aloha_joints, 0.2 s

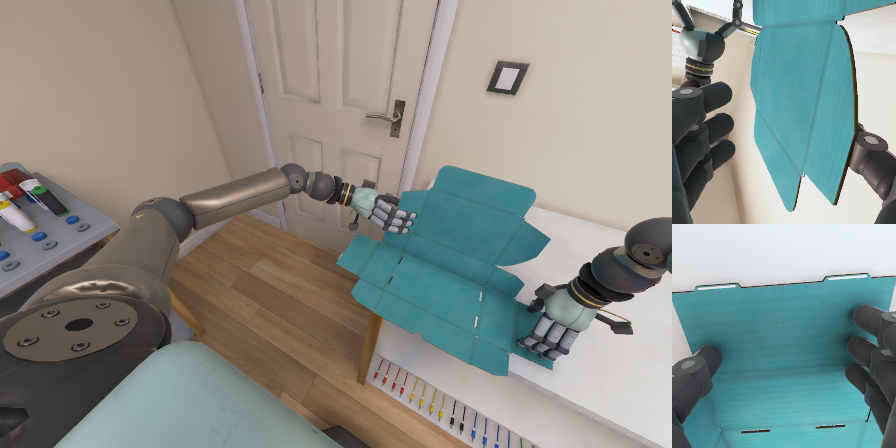R joints 105 36 -123 89 -63 16 -36, 572 -235 821, -2 9 -100, -100 1 2, 89, tips 0 -54 145, 23 54 146, 0 53 147, -23 53 147. L joints 56 55 -60 91 -31 32 -21, 639 125 967, 30 -93 -23, 92 34 -20, 74, tips 0 48 145, 23 -43 147, 0 -43 147, -23 -43 147. Torso joints 661. Base. Head 29 43. Camera 123 42 1393, 63 36 -69, 49 -87 0
[0.972, 0.960, -1.056, 1.588, -0.534, 0.563, -0.363, 0.58, 0.000, 0.048, 0.145, 0.023, -0.043, 0.147, 0.000, -0.043, 0.147, -0.023, -0.043, 0.147, 1.824, 0.634, -2.142, 1.561, -1.092, 0.276, -0.633, 0.70, 0.000, -0.054, 0.145, 0.023, 0.054, 0.146, 0.000, 0.053, 0.147, -0.023, 0.053, 0.147, 0.661, 0.000, 0.000, 0.000, 0.514, 0.758]

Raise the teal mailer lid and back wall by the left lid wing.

[1.055, 1.008, -1.133, 1.627, -0.620, 0.626, -0.568, 0.60, 0.000, 0.048, 0.145, 0.023, -0.046, 0.147, 0.000, -0.046, 0.147, -0.023, -0.046, 0.147, 1.800, 0.643, -2.145, 1.561, -1.062, 0.262, -0.635, 0.71, 0.000, -0.055, 0.145, 0.023, 0.041, 0.148, 0.000, 0.052, 0.147, -0.023, 0.052, 0.147, 0.660, 0.000, 0.000, 0.000, 0.514, 0.758]
